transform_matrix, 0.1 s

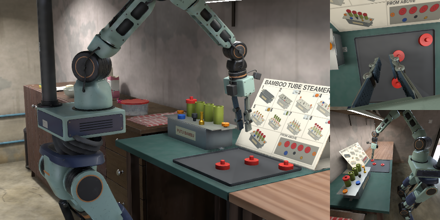R 525 -220 919, 20 4 -98, 15 -99 -1, 26. Base. Camera -650 -1540 1283, 53 83 -17, 84 -54 -1
matrix: 0.968 0.145 0.204 0.525 0.140 -0.989 0.038 -0.220 0.207 -0.008 -0.978 0.919; gripper: 0.026
base: 0.000 0.000 0.000

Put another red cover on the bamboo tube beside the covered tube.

matrix: 0.968 0.144 0.204 0.518 0.141 -0.990 0.033 -0.257 0.207 -0.003 -0.978 0.887
